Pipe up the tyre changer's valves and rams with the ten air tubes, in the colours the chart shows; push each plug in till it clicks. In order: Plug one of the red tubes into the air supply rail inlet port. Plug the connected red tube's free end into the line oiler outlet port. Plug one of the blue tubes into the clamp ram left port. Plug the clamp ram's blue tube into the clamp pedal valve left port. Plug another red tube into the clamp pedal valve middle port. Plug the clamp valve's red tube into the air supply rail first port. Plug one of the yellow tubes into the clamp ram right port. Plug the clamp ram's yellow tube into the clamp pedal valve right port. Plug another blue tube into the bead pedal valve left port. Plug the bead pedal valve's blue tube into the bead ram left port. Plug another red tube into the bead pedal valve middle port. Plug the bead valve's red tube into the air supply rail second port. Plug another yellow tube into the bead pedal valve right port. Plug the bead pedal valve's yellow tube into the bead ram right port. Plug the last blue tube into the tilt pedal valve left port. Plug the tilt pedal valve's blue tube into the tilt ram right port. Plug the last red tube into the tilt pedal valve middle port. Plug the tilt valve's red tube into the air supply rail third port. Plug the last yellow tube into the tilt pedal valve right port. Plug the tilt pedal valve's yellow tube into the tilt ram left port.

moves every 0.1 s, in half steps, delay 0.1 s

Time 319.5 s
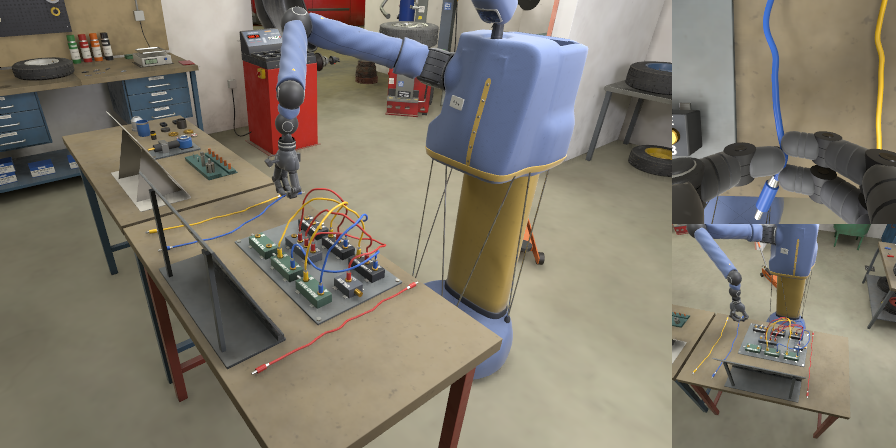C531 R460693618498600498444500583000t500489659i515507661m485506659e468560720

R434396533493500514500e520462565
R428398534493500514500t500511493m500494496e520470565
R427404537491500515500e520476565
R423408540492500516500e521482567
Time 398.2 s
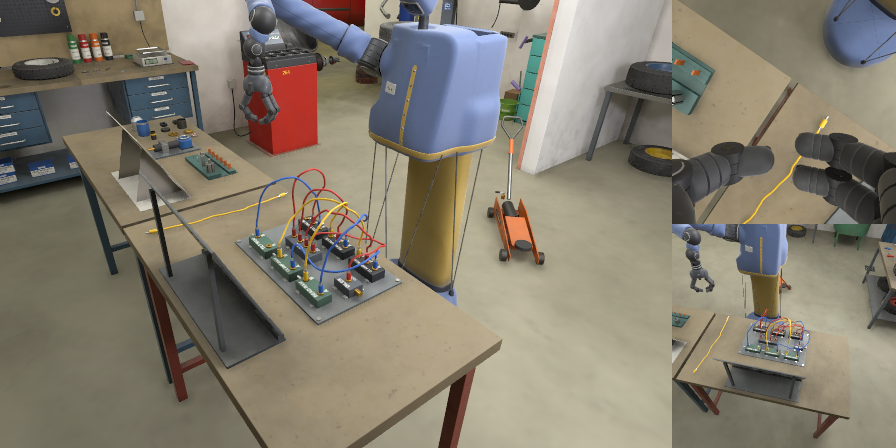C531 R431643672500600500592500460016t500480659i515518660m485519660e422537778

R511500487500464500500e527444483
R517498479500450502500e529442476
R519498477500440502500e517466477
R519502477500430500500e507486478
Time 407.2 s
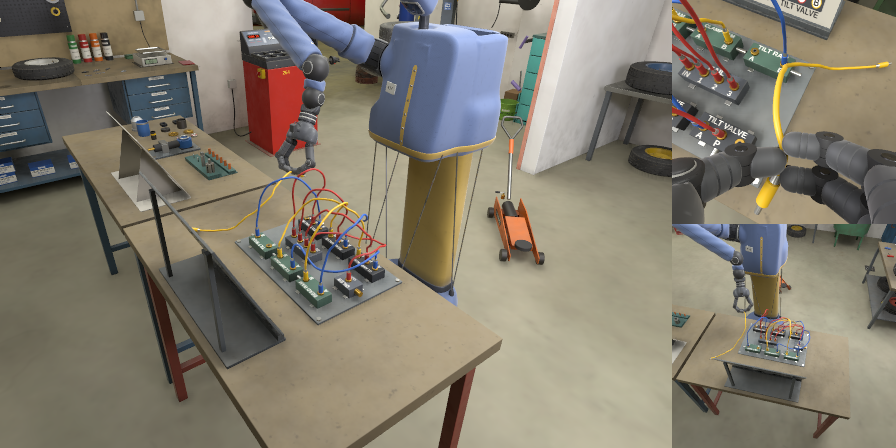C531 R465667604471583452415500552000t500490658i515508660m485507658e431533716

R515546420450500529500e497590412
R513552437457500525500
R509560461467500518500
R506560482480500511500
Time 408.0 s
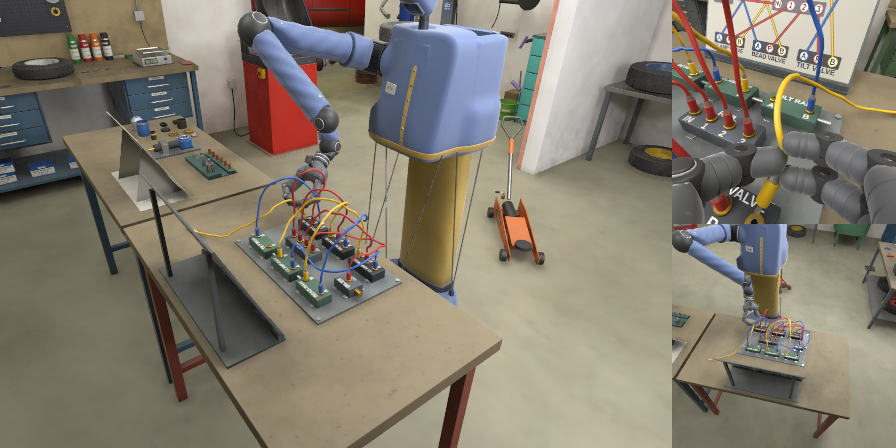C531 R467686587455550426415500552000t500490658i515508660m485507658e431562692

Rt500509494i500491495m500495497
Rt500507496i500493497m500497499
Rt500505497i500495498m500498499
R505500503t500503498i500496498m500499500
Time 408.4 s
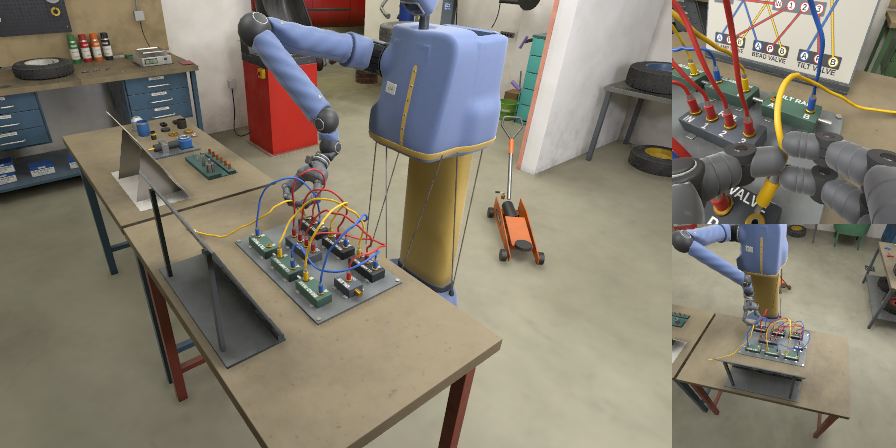C531 R467686587455550426415500552000t500490659i515508660m485507659e431563692

R509502510i500496498
R511504510m500499500
R507506502
R503506497
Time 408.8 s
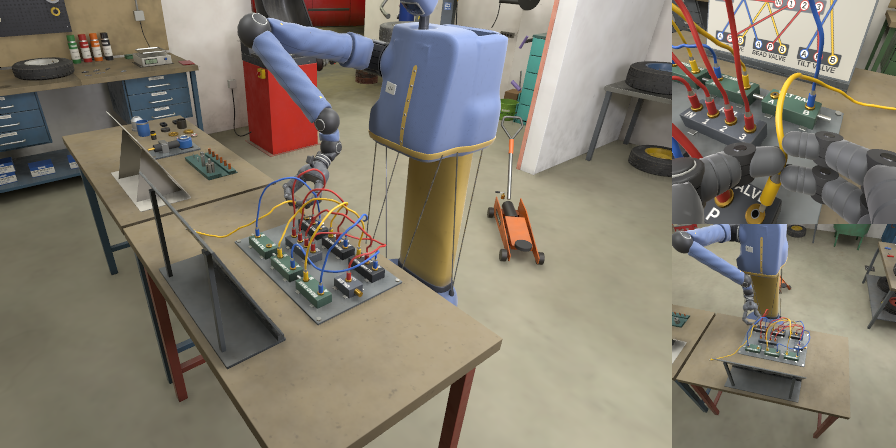C531 R468687588455550426414500552000t500489659i515508661m485508659e431563692

hold
hold
R504498501
hold
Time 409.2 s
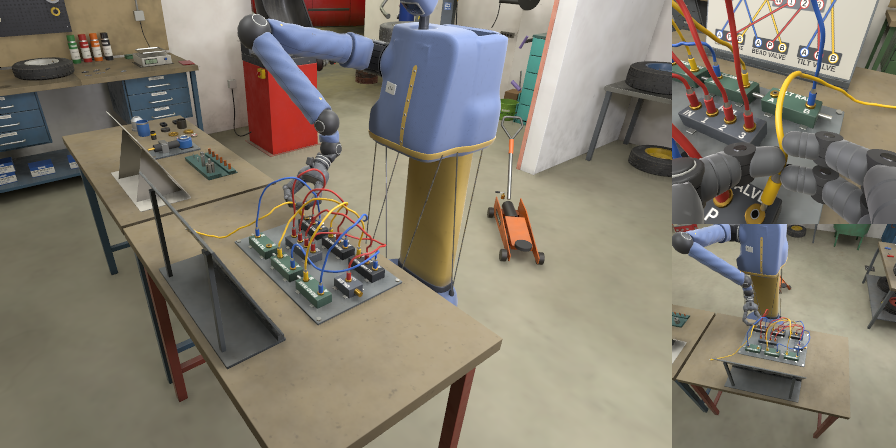C531 R468688588455550426415500552000t500489659i515508661m485508660e431564691

hold
hold
R506498500
hold
hold
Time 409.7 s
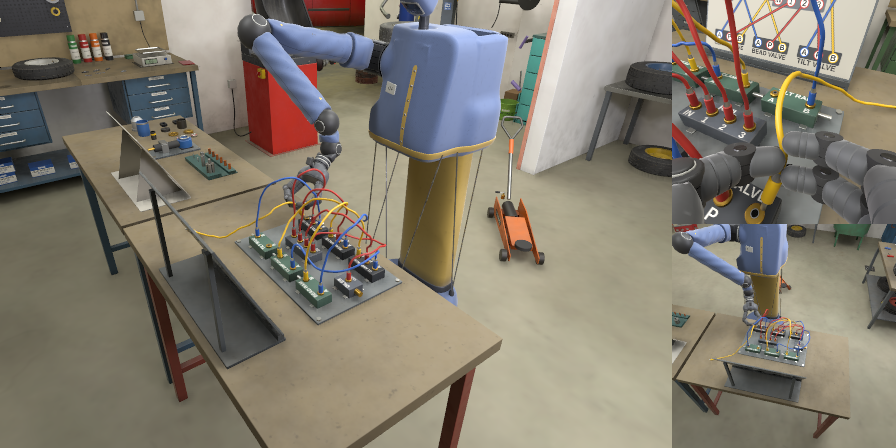C531 R468688588455550426415500552000t500489659i515508661m485508660e431564691

R506498499
hold
hold
hold
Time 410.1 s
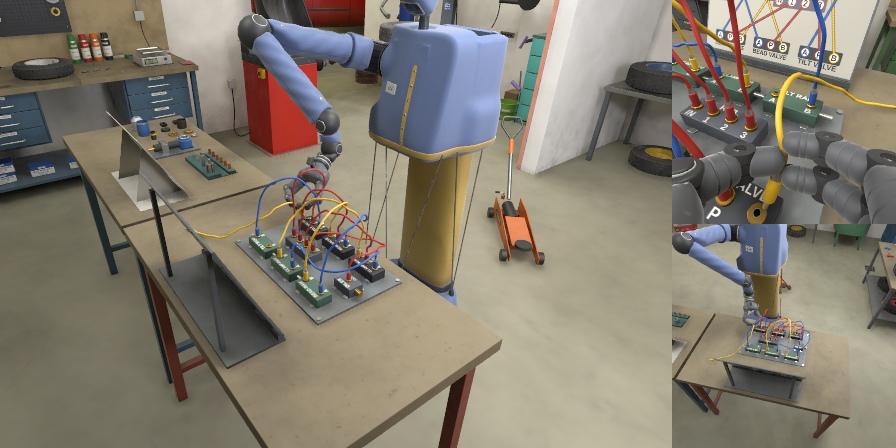C531 R469688588455550426414500552000t500489659i515508661m485509660e431564691

hold
hold
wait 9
R511494501
R519492501
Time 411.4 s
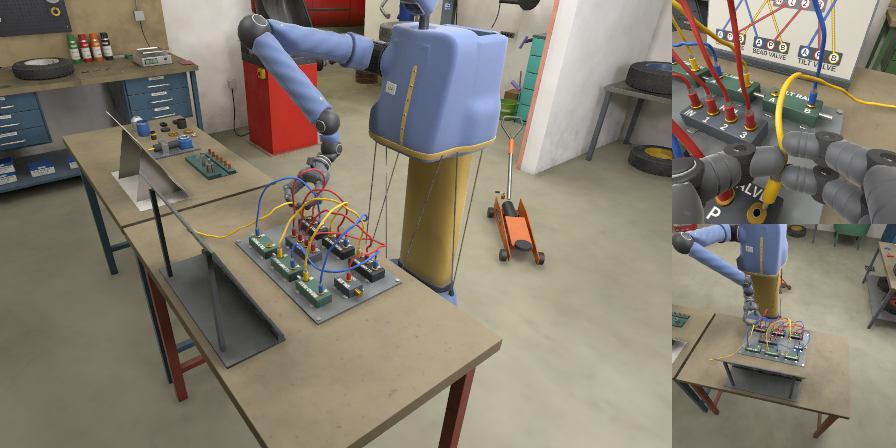C531 R469688588455550426415500552000t500489659i515508661m485509660e431564691

Rm500498499
hold
R504498499
hold
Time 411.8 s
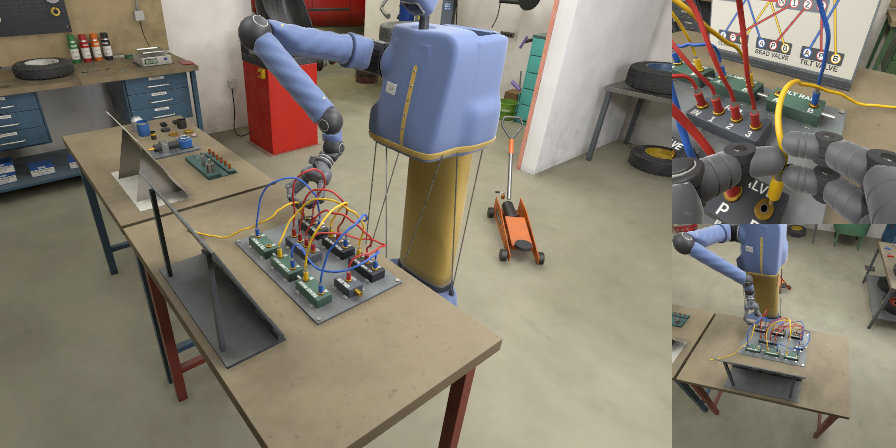C531 R471687588455550426414500552000t500489659i515508661m485510660e431565690

hold
R512496499
R518496500
R515498500
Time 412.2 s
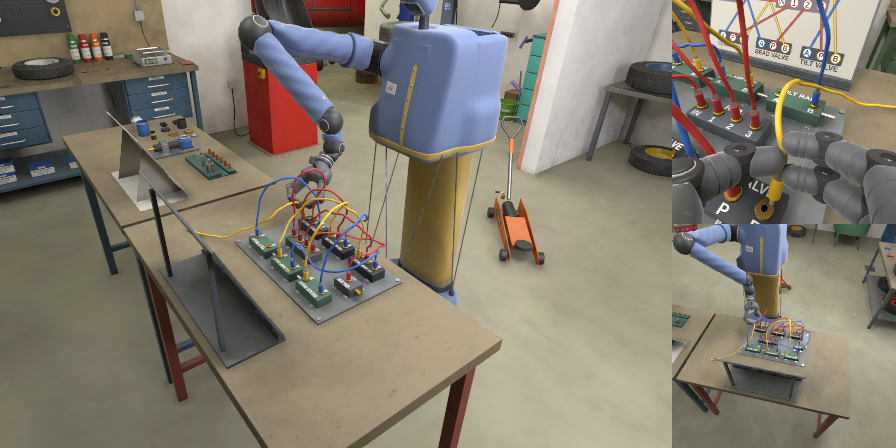C531 R471687588455550426415500552000t500489659i515508661m485510660e431565689

R508498500t500505498i500496498
Rt500505497
Ri500495497m500495497
Rt500506496
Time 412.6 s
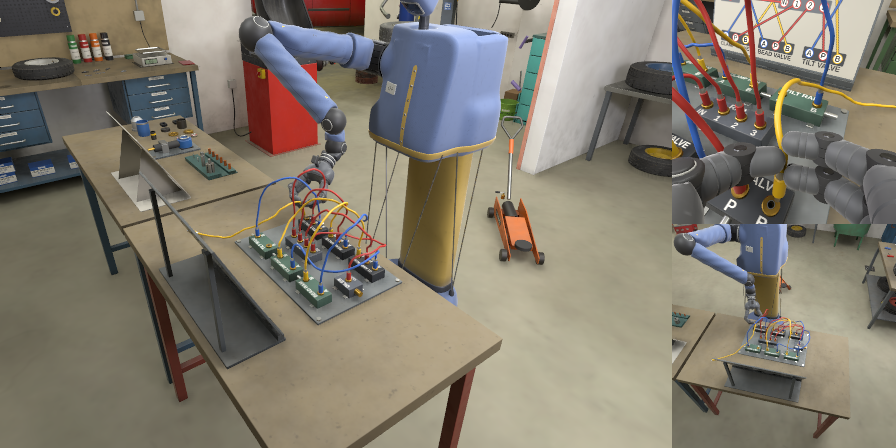C531 R473686588455550426414500552000t500489659i515507661m485511661e432566688

R506500500i500494497m500494497
R513500501t500507496
R519500501m500493497
R515502500t500508495i500493496m500493496
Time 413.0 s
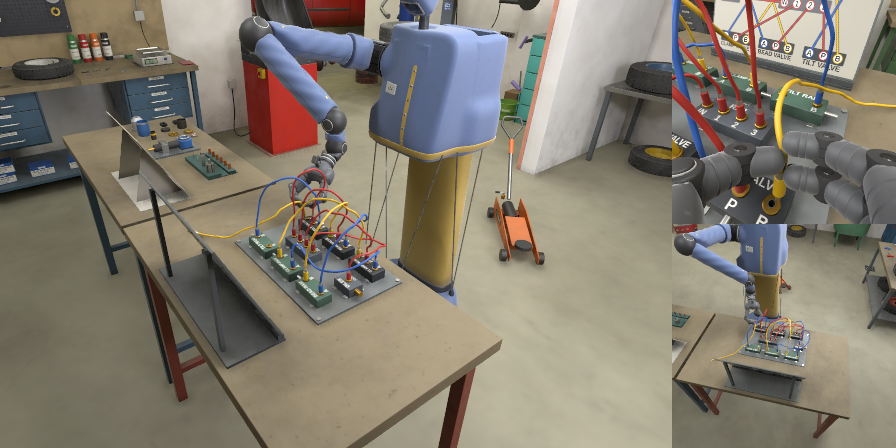C531 R473686589455550426414500552000t500489659i515507661m485511661e432566688

R508506500m500492496
R506510499i500492496
R506514499t500509495m500491496
R508514500t500509494i500492495m500491496
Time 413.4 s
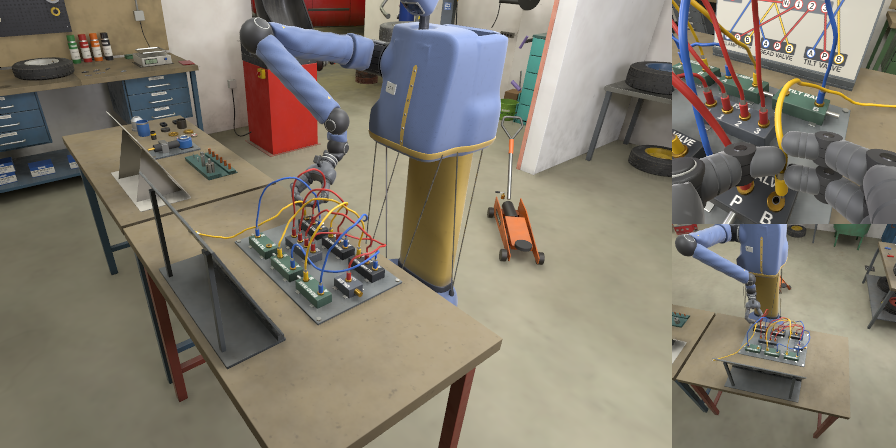C531 R474686589455550426414499552000t500489659i515507661m485511660e433567686

R511514503t500510494i500491495m500491496
R514516507
R516518508m500490496
R514520507t500511493i500490495
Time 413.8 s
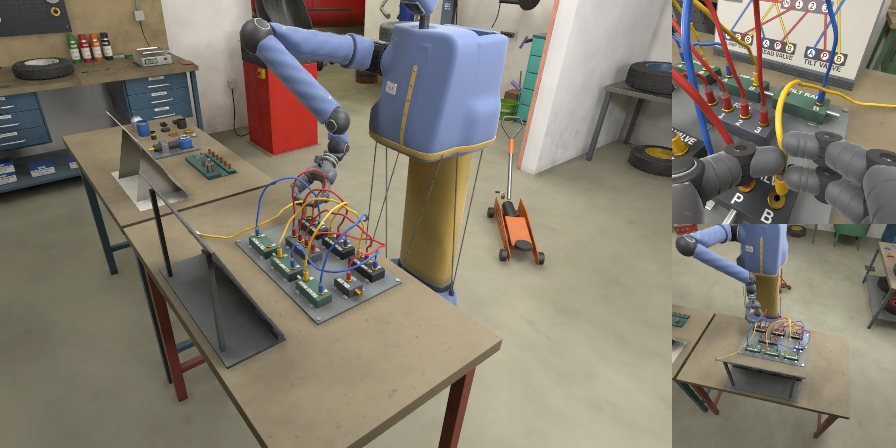C531 R475686589455550426414499552000t500490659i515507660m485511660e433568686

R509522502i500490494m500489495
R506522500t500512492
Ri500489494
Rm500492498
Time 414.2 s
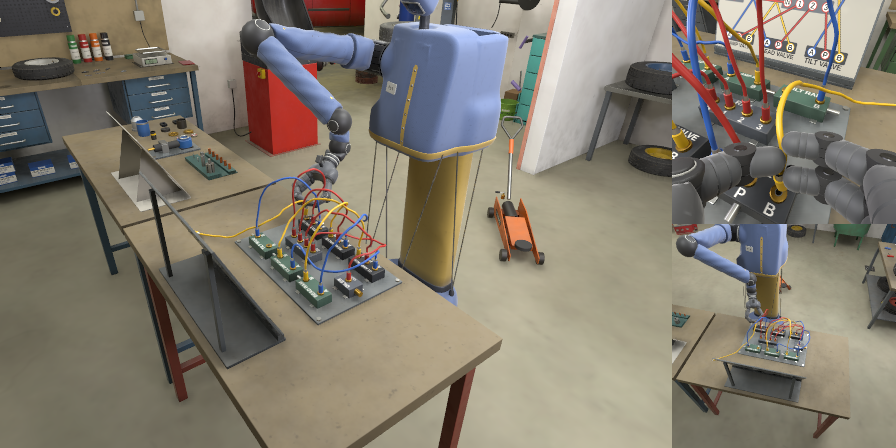C531 R476687590455550426414499552000t500490659i515507660m485508657e433569685

Rt500510494i500492495m500494499
Rt500507496i500493497m500496501
Rt500505498i500495498m500498502
R502512500t500504498i500497498m500499502
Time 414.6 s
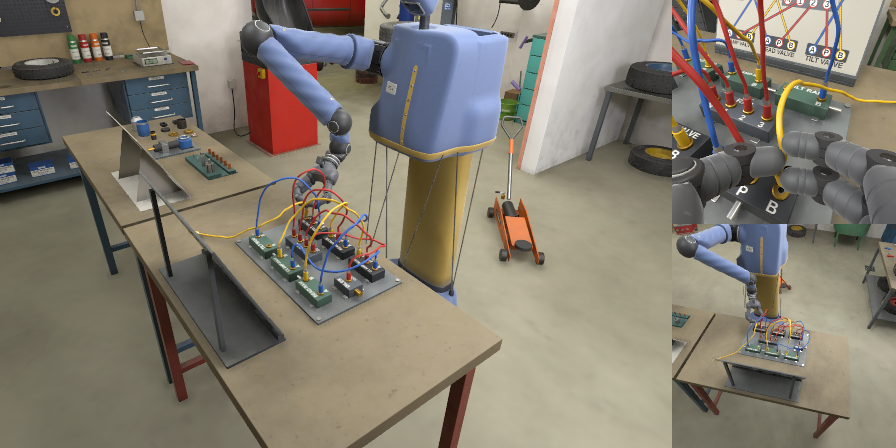C531 R476688590455550426414500552000t500489659i515507660m485508657e433569685

R502502500
R500492500
R490484494
R477482489
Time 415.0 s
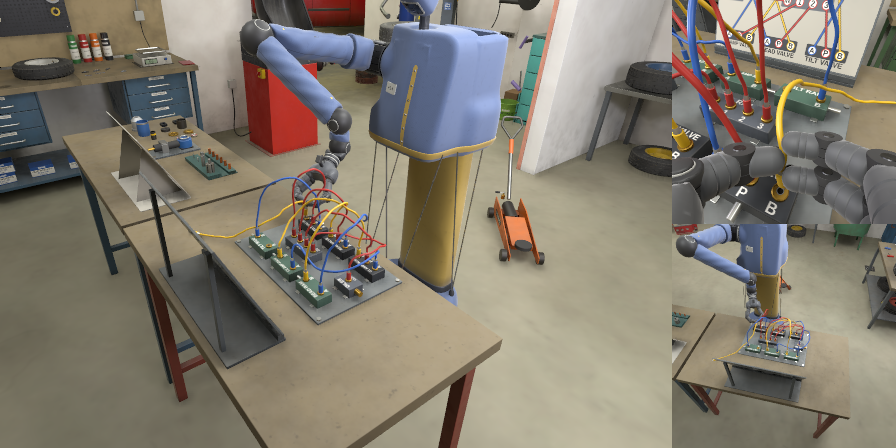C531 R476686590455551426414500552000t500489659i515507660m485510659e433568686

R464488486
R462498487i500496498
R475502490t500505497i500495498m500497498
Rm500496498
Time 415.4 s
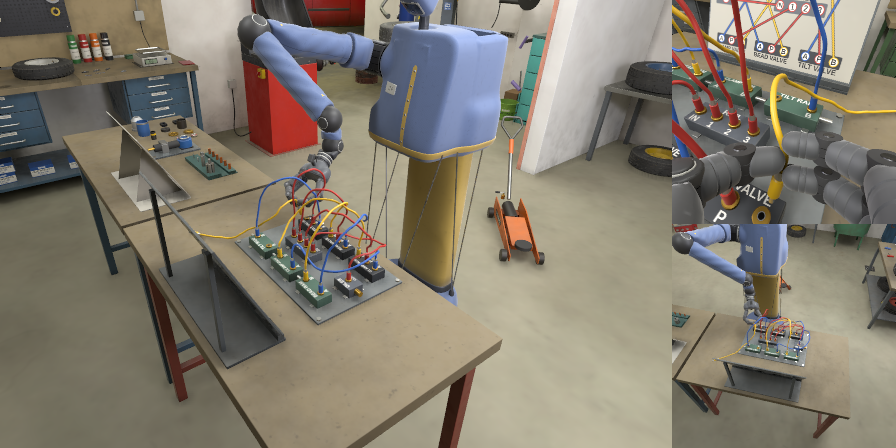C531 R468685587455550426415500552000t500489659i515507660m485510660e430564692

Rt500506497
Rt500506496i500494497m500496498
Rt500507496m500496498
Rm500495498
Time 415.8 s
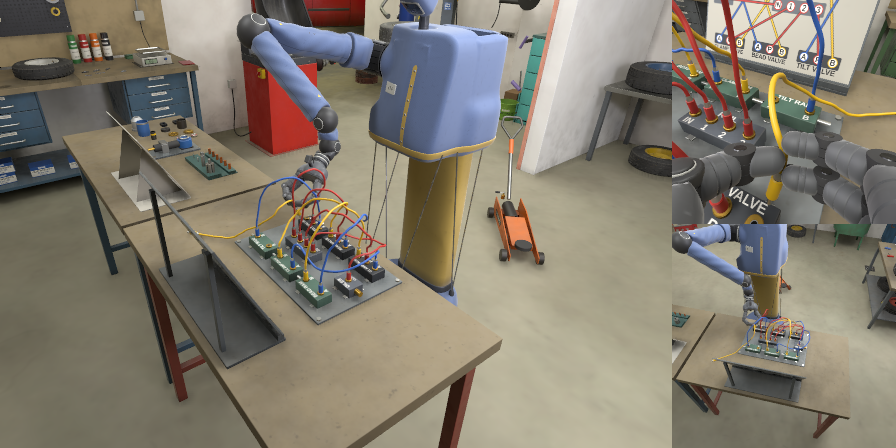C531 R467685587455550426415500552000t500489659i515507660m485509660e430564693

Rt500508495i500493496
Rm500495497
Rt500509495m500495497
Ri500492496m500494497
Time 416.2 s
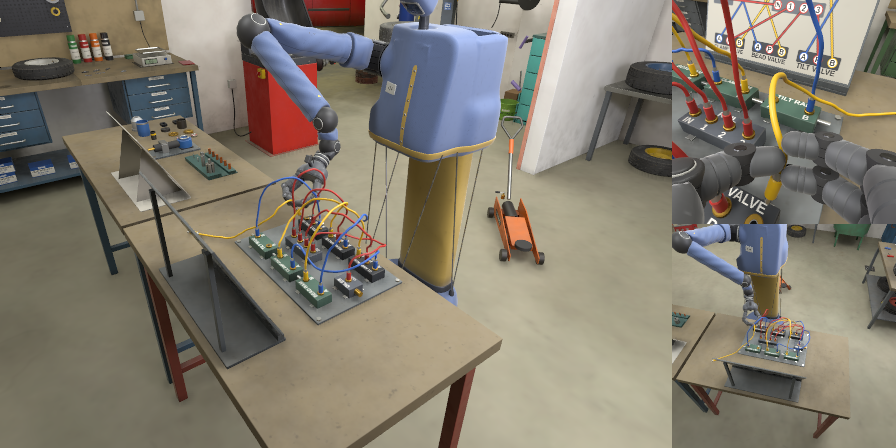C531 R467685587455550426415500552000t500489659i515507660m485508660e429564693

R504498501t500507496i500494497m500496498
R523494511t500504497i500496498m500498499
R544492520
R539496515
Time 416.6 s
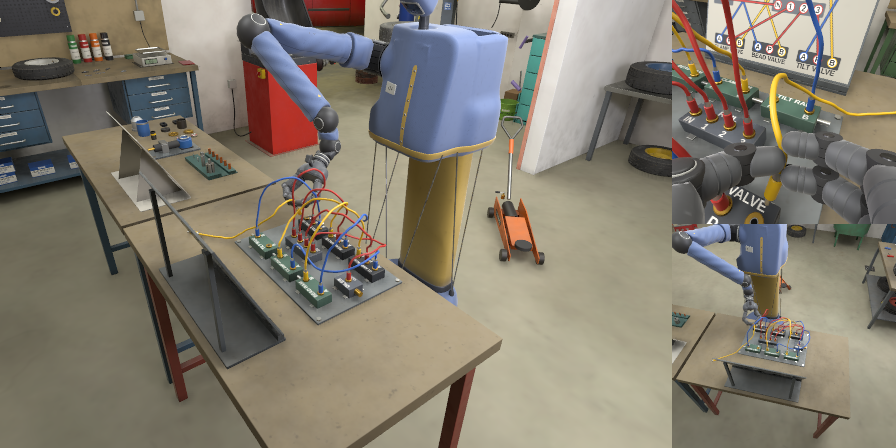C531 R469685588455550426414500552000t500489659i515507661m485508660e430564693

R517504504
R504504499t500505497i500495498
Ri500495497m500497498
Rt500506496m500496498
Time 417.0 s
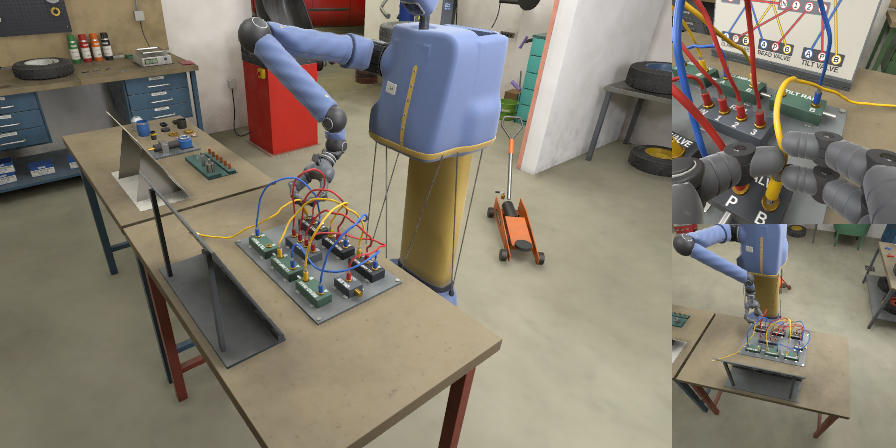C531 R473685590455550426414500552000t500489659i515507661m485509660e431567690

Rt500507496i500494497
hold
Rt500508495i500493496m500495497
hold
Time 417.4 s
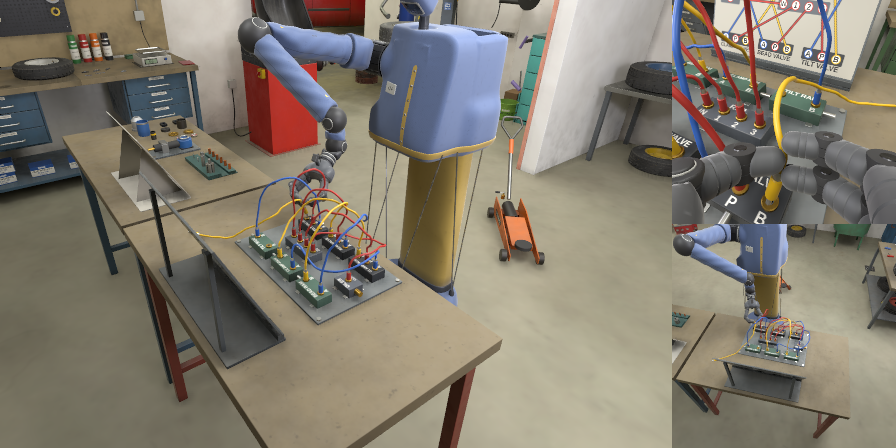C531 R473685590455550426414500552000t500489659i515507661m485509660e431567689

R504502499
R504506499t500509494i500492496m500494497
R504506499
R503504497t500508495i500493496m500495498
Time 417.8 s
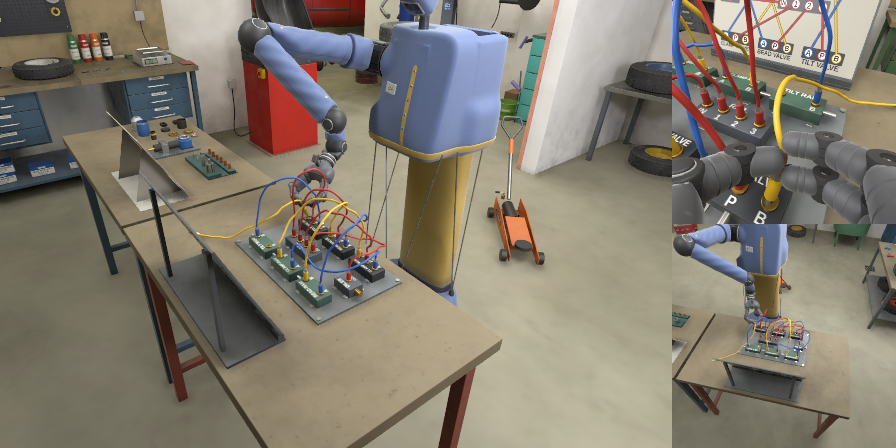C531 R473686590455550426414500552000t500489659i515507661m485508659e431568689

R503506497t500506496i500495497m500497498
R504506499t500504497i500496498m500499499
R509506502
R516504504t500504498
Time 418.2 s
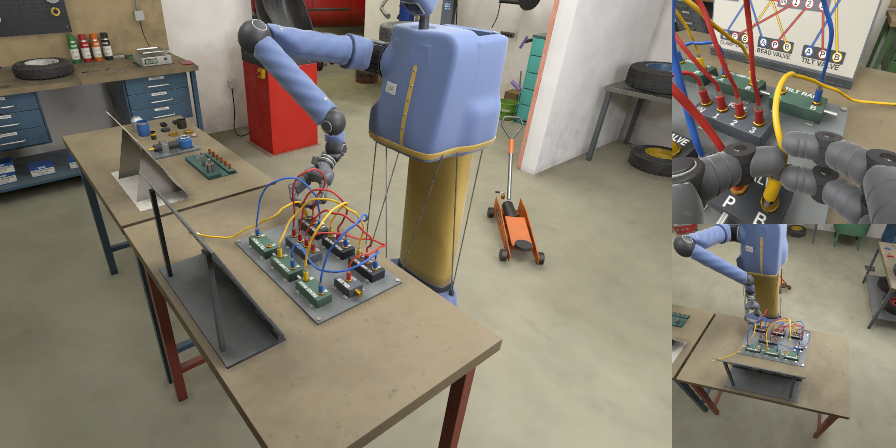C531 R473687589455550426415500552000t500489659i515507661m485509659e431568689

R522502505
R526504506
R522510505m500496499
R513514503t500505497
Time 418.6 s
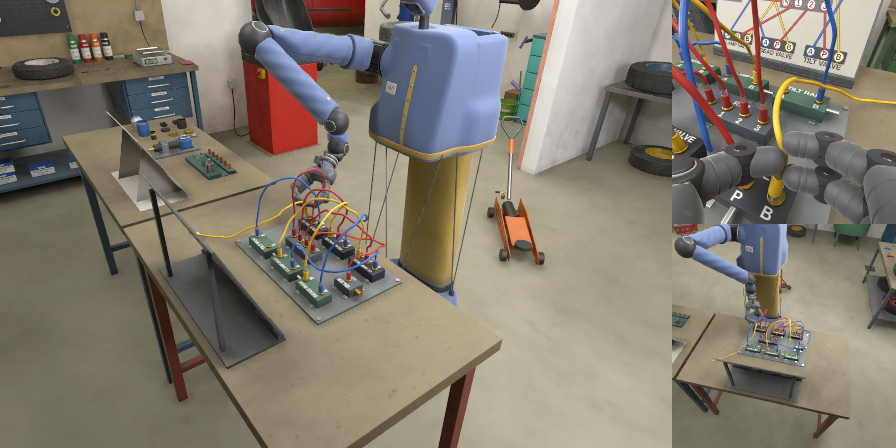C531 R475687590455550426414500552000t500490659i515508661m485511660e431570687

Ri500495497
Rt500505497i500494497m500494497
Rt500506497
Ri500493497m500493497
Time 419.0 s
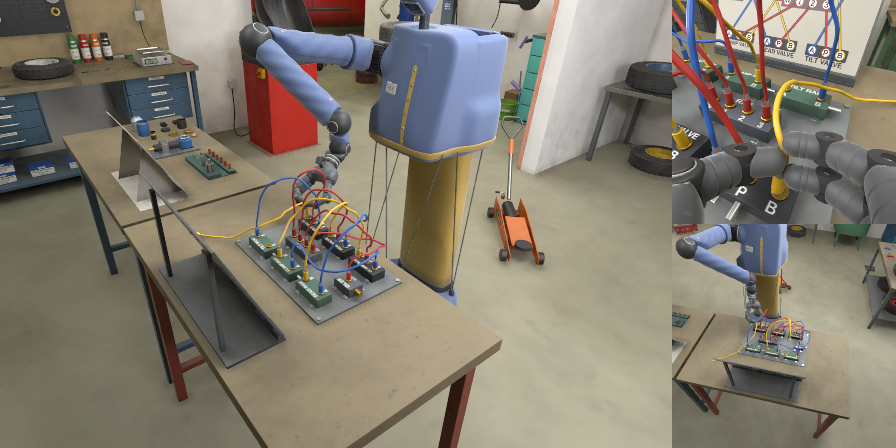C531 R476688590455550426415500552000t500490658i515508660m485511661e432571686

Rt500507497
R505502503t500507496m500492496
R503492503i500492496
R499492502t500508496
